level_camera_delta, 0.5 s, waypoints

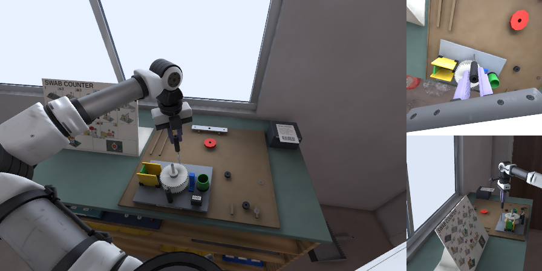R -93 415 424, 0 100 1, 92 0 38, 17. Base. Head -20 43. Camera 595, 0 69 73, 100 0 0

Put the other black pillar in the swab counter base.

R501512501500501501483 B500500500 E499500
